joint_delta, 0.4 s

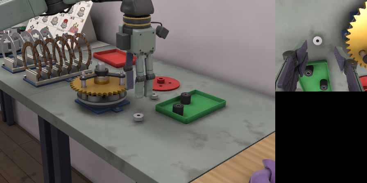R joints 6 103 78 99 75 99 -86, 493 -420 90, 0 -1 -100, 37 93 0, 53. Torso joints 582. Base. Camera -193 -908 417, 76 53 -38, 58 -81 1

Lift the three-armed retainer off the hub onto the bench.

R391540415552427553653500 T499 B500500500
